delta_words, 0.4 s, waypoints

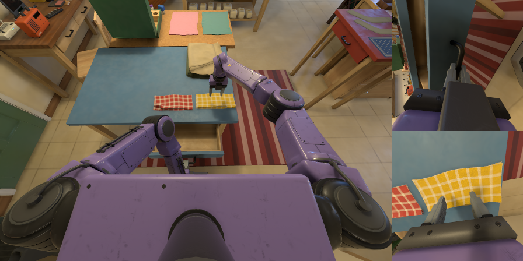R 120 635 528, 0 100 0, 100 0 1, 57. L -61 786 135, -1 62 79, 2 79 -62, 12. Base. Head 0 66. Camera 1486, 0 91 40, 100 0 0

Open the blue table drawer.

R near 1 L up 1 near 14 tipaway 0 close 12 B500500500
